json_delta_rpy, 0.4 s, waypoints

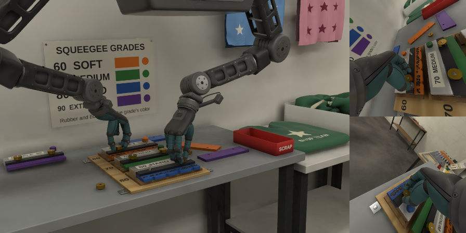R 52 -18 901, 1 0 -100, -35 94 0, 17, tips 15 31 124, 24 64 125, 6 63 125, -10 42 57. L 286 66 900, 0 1 -100, -35 94 0, 30, tips 14 -24 125, 24 -69 126, 7 -69 126, -10 -40 65. Base. Camera -773 578 1236, 80 -56 -21, -58 -82 -3

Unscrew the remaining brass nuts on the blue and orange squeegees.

{"right": {"position": {"x": -0.6, "y": 0.2, "z": 0.3}, "rotation": {"roll": -0.1, "pitch": 0.7, "yaw": 39.9}, "grip": 0.03, "thumb": {"thumb_x": 0.0, "thumb_y": 9.7, "thumb_z": -2.9}, "index": {"index_x": -0.7, "index_y": -4.4, "index_z": -1.1}, "middle": {"middle_x": 0.0, "middle_y": -4.8, "middle_z": -1.9}, "ring": {"ring_x": 0.0, "ring_y": 0.2, "ring_z": -0.5}}, "left": {"position": {"x": 1.4, "y": 0.4, "z": -0.3}, "rotation": {"roll": -0.3, "pitch": 0.3, "yaw": -39.7}, "grip": 0.20, "thumb": {"thumb_x": 1.0, "thumb_y": -6.0, "thumb_z": 0.0}, "index": {"index_x": 0.0, "index_y": 4.7, "index_z": -0.1}, "middle": {"middle_x": 0.0, "middle_y": 6.0, "middle_z": 0.0}, "ring": {"ring_x": 0.0, "ring_y": -0.1, "ring_z": -0.1}}}
